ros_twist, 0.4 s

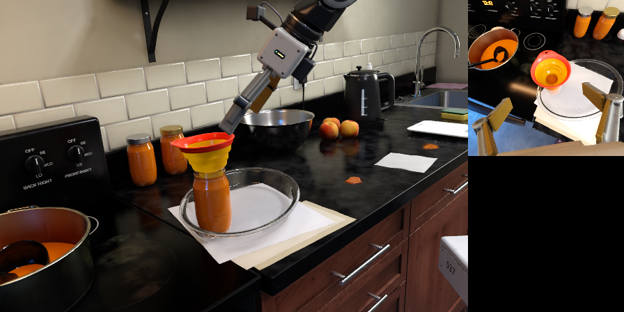R 545 -63 256, 59 -20 -78, -30 -95 2, 144. Camera 509 653 409, 7 -95 -30, -100 -5 -7

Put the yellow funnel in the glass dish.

twist: {linear: {x: 0.042, y: -0.049, z: 0.006}, angular: {x: 0.03, y: -0.03, z: -0.07}}
gripper: {position: 0.144}
